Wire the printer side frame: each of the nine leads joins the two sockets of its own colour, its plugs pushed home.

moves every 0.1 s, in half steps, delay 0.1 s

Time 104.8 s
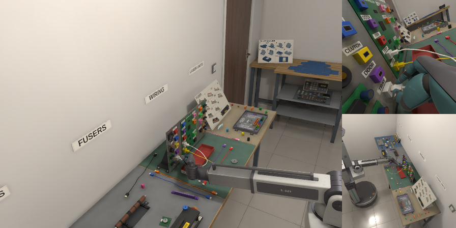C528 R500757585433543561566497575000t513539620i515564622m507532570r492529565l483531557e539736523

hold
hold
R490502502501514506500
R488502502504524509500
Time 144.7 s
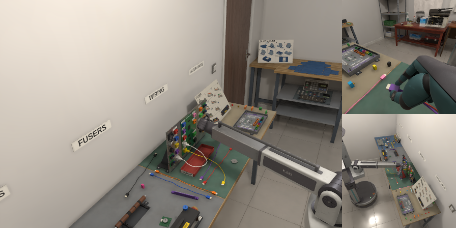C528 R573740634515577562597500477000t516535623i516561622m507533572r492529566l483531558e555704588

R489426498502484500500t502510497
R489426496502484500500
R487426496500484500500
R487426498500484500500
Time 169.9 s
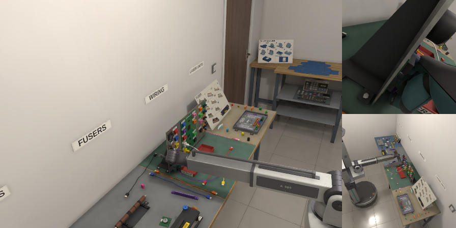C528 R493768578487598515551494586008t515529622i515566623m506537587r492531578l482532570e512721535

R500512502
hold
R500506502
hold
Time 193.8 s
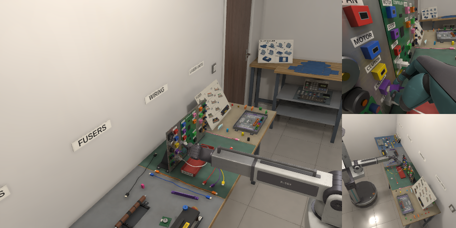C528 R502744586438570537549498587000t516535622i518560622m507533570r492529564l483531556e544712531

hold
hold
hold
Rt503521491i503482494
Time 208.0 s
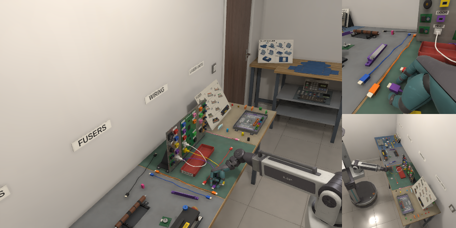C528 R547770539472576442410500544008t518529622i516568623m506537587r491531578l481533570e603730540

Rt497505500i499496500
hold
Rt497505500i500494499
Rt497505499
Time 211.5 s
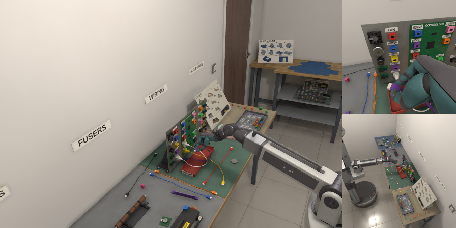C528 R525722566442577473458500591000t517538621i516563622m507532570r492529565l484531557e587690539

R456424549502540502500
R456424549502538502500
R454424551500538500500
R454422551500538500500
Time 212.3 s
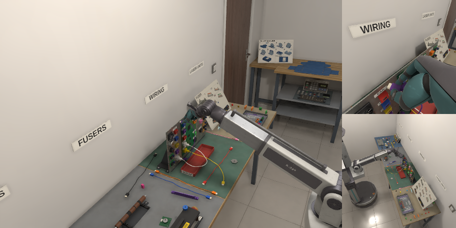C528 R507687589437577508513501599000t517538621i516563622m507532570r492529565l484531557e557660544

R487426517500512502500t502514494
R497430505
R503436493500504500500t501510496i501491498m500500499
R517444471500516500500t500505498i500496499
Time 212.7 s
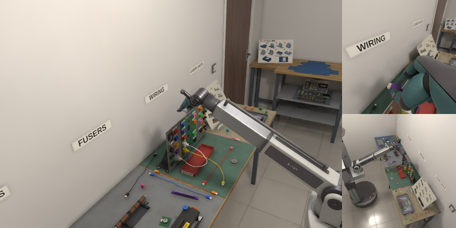C528 R503669593437576515524500597000t517538621i516563622m507532570r492529565l484531557e549642545

R533452447502528500500m500500501l500500501
R541458436502534500500t501506498i501493499l500500502
R544466431500536500500t501507498i501491499l500500501
R544476429500538500500t501509497i501489498
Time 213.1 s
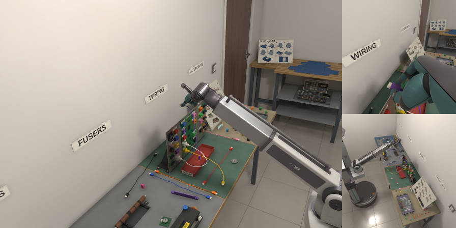C528 R511659582442576529544500590000t517538621i515565623m507532571r492529565l483531557e549635529

R544486429500538498500t501511496i502488497m500500499
R544496431498538498500t501514494i502488497
R545506433498538498500t501515494i502486497
R543520433500538498500
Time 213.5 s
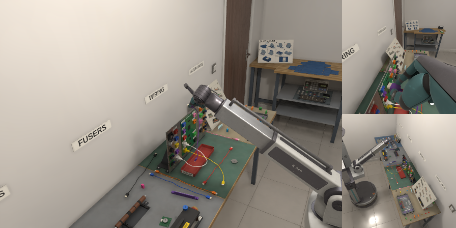C528 R520656569451576542565500576000t517538621i516564622m507533570r492529565l483531557e548633517

R543530431500538498500i502485496l501500500
R541534434498538500500
R536536441498534500500
R528540454500528498500
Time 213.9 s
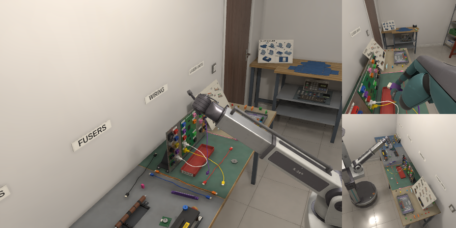C528 R531661553465576555585501553000t517538621i515564622m507532570r492529564l483531557e547639501

R523542467500520498500
R513542483498512498500
R505538495t501511495i502488497
R500526500t501510496i501490498
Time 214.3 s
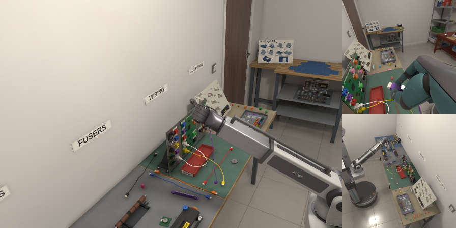C528 R535669547473576559591500542000t517538621i516564622m507532570r492529564l483531557e546645498

R498516502t500505498i500495499
R498508502t500504499m500500501l500500501
Rm500500502l500500502
hold
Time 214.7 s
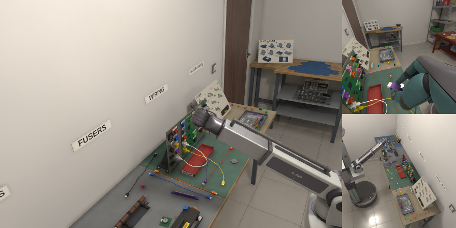C528 R535673547473576559591500541000t517538621i515565622m507532570r492529564l483531557e546648498

hold
hold
hold
R501500504
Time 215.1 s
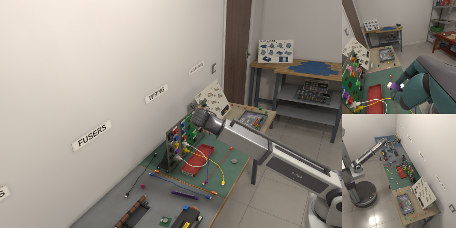C528 R535673547473576559591500541000t517537621i515564622m507532572r492529564l483531557e546648498

hold
hold
hold
Rt501506498m500500501r499501500l501500502
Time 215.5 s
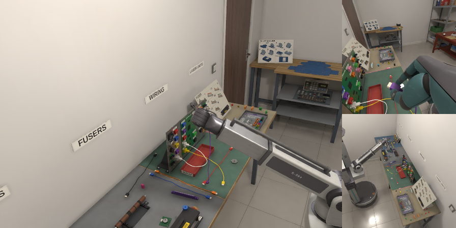C528 R535673547473577559591500541000t517537621i515564622m507532572r492529564l483531557e546648498

hold
hold
hold
hold
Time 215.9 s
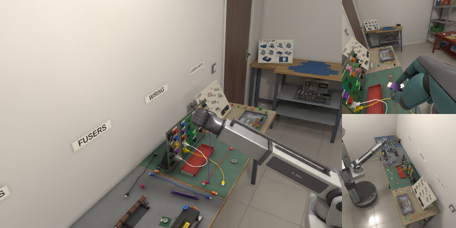C528 R535673547473576559591500541000t517537621i515565622m507532573r492530566l483530558e546648498

hold
hold
hold
hold
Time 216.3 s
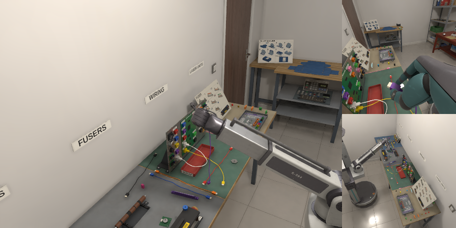C528 R535673547473576559591500541000t517537621i515565622m507532573r492530566l483530559e546648498

hold
hold
hold
hold
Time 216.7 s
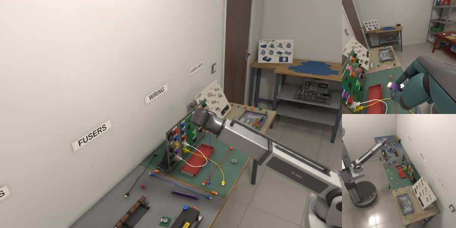C528 R535673547473576559591500541000t517537621i515565622m507532573r492530566l483530559e546648498

hold
hold
hold
R499508506t500507497i501493499
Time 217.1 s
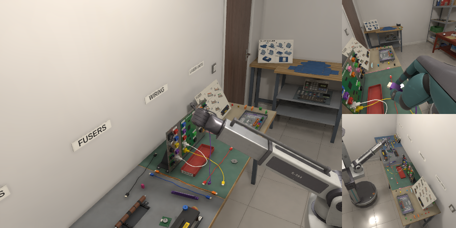C528 R535673547473576559591500541000t517537621i515565622m507532573r492530566l483530559e546648498

R498514511t500508497m500500499r500500498l501500500
R497518515i501492499m500500498l501500499
R497518515i501491498r500499497
R497518517t500508497
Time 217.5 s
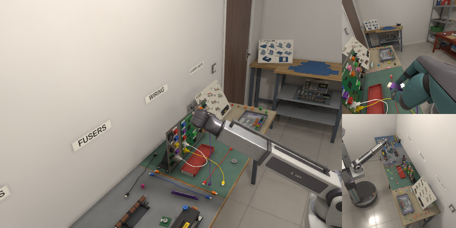C528 R535676549473576559591500541000t517538621i515564623m507532571r492529565l483530558e546650499

R496518521m500500499
R492516532
R489514543
R488512547
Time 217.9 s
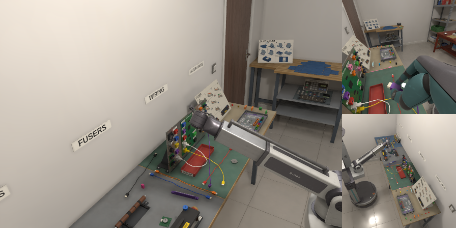C528 R534680556473577559591500541000t517538621i515564622m507533570r492529564l483530557e544654505

R488512549
R488518557
R485524564
R482534570500498500500t501509496i501491498
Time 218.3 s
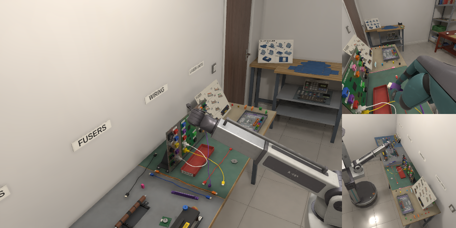C528 R531684568473577558591500541000t517538621i515564622m507533570r492529564l483530557e541657516

R480546569500494500500t501511496i502489498
R475564555500488500500t501513495i502486497
R472580536500480500500t501514494i502484496
R471590517500474500500t502516493i503482495
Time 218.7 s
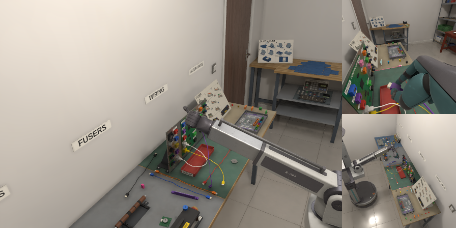C528 R525697579469577556587500549000t517539621i515564623m507532570r492529564l483530557e540668525

R470596505500470502500t502518492i503480495
R470598501500468502500
R470598501500468500500
R468600502500468500500
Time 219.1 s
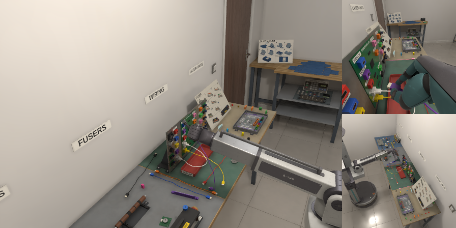C528 R519715580458577549576500565000t518538621i516563622m507532570r492529564l483530557e543682525

R468600502500468500500
R468594502500470500500
R468586504498474500500
R463564511498480500500
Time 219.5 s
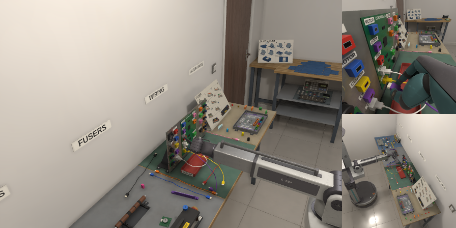C528 R512736581449577539560499580000t518538621i516563622m507532570r492529564l483530557e545700526

R460538517500488500500
R469518518
R478508512t500516493i502485496l501501500
R489500506t500510496i501491498m500500499
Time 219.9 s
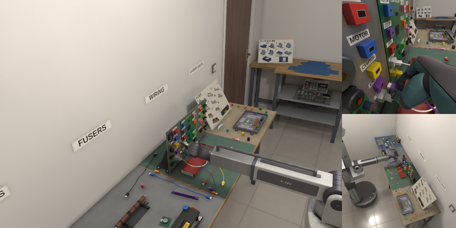C528 R504744584446577535554500584000t518538621i516563622m507532570r492529564l483530557e541709530

Rt500508497i501493499
hold
hold
hold
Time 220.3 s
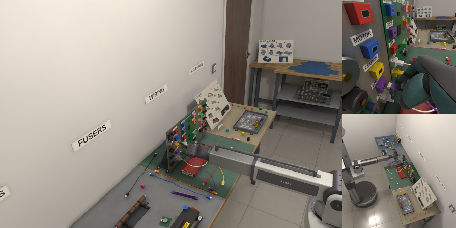C528 R504744584446577535554500584000t517538621i515564623m507533570r492529564l483531556e541708531

hold
R492502501506496497500
R486504502511494494500
R486504502
R491502504
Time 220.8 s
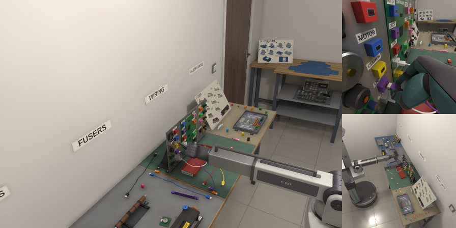C528 R502744585447576537552494585000t517538621i515564623m507532570r492529564l483531556e539710530

hold
R496500503502500498500
R494500503501500496500
R494500503501500494500
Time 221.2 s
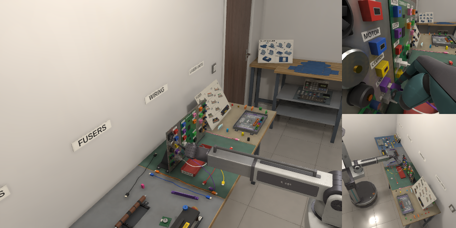C528 R501744585448577538552493585000t517538621i515564623m507532570r492529564l483531556e538710530

R498500502500496498500t501510496i501490498
R499500504497492507500t502512495i502488497
R499502504497498515500t502514494i502485497
R498502500497506517500t502512495i502487497
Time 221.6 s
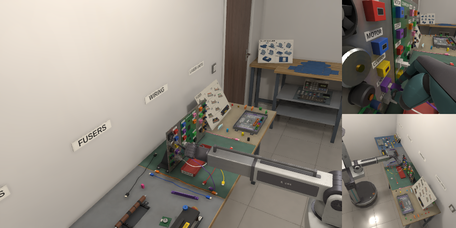C528 R501744585446576535549494587000t516539621i515565623m507532570r492529564l483531556e540710531

R496502499500510510500t502514494i502485496
R496500499500510500500t503516493i503483496
R494498501502502489500t503517492i503481495
R494498503503494485500t503518492i503480495
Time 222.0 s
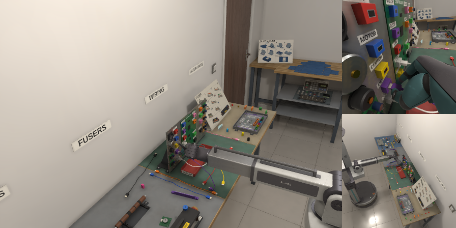C528 R501744585445574539555497584000t517539621i516564623m507532569r492529564l483531556e538710530

R496500503503494493500
R498502502501498504500
R498502502499500506500
hold
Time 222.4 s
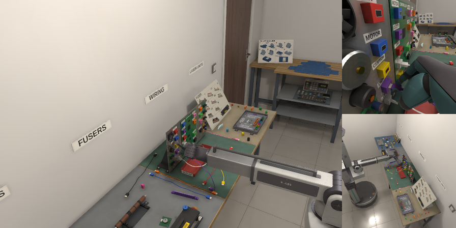C528 R501744585446575538552494585000t517539621i515564622m507532569r492529564l483531556e538711530

hold
R496502501503504506500
R496504501508508513500
R496506499513506518500
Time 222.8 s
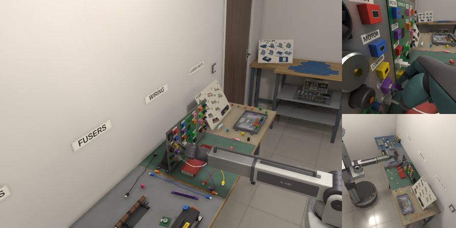C528 R501744585444572540554495584000t516539621i515564622m507532569r492529564l483531556e539712529

R496506501516502523500
R498506500519502525500
R498506500519500525500
R496506501516500523500t502518493i504479494
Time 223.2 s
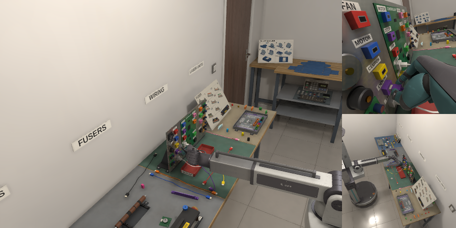C528 R501744585435557550557493582000t516539621i515564622m507532569r492529564l483531556e543720525

R496506501516500521500
R496506501515504518500
R494506499512506512500
R494502503505498505500
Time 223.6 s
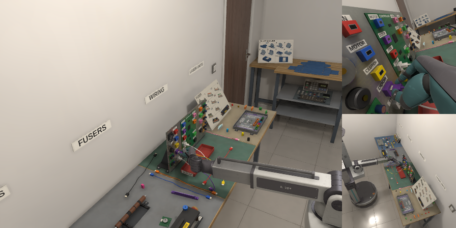C528 R501745585429541557559492580000t514539621i518564623m507532569r492529564l483531556e543727523

R495500507496490501500
R493498505487500498500
R491496504483512497500
R491500504489506498500
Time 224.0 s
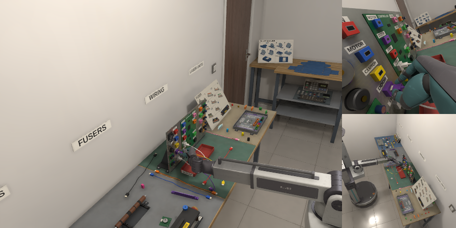C528 R501744585428542555558495581000t514539621i518564623m507532569r492529564l483531556e544726524

R493502505500492500500
R495504507511484502500
R495508505515488505500
R492506503505502505500
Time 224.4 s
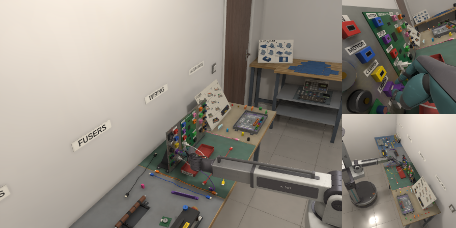C528 R500744585427543553557496582000t515539621i518564623m507532569r492529564l483531556e545725525

R490502502492514503500
R490500502492508499500
R492502503497496496500
R493502505501492496500
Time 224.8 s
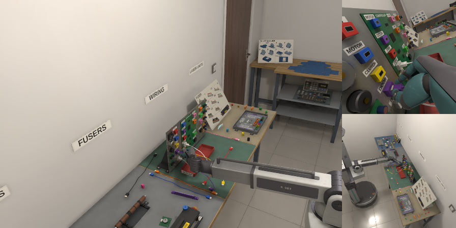C528 R500744585428542555560497580000t514539621i518564623m507532569r492529564l483531556e544725524

hold
hold
hold
R491506504494506513500
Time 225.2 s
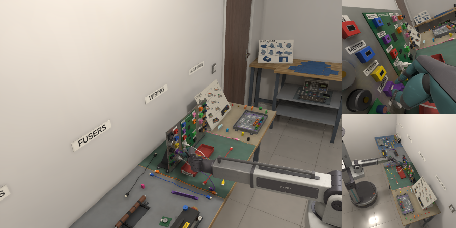C528 R500744585427543554558496581000t514539621i518564623m507532569r492529564l483531556e544725524

R491506504490510526500
R491506506491500518500
R491504508491490506500
R489500508486500501500
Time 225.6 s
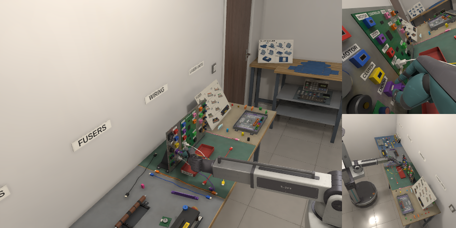C528 R500744585423538552559508581000t513539621i518564623m507532569r492529564l483531556e545724525

R487500506481512497500
R487502506487504496500
R491504508500492498500
R493506507511486504500
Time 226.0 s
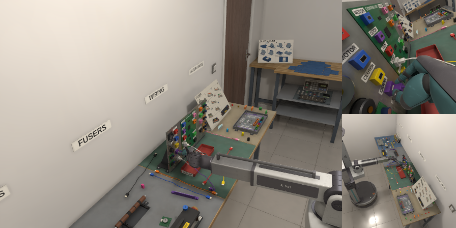C528 R500744586425543551561513578000t513539621i518564623m507532569r492529564l483531556e544721526

R493508505516488507500
R491506504505502505500
R486504502492514501500
R489502504491508497500
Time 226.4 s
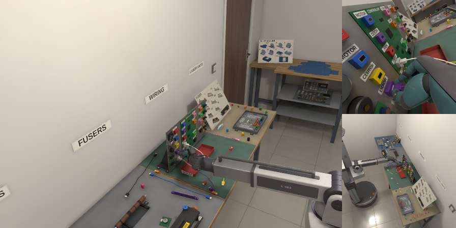C528 R500744586424539553561512578000t514540621i518564623m507532569r492529564l483531556e544723526

R491502506499496496500
R491502506502492498500
hold
hold
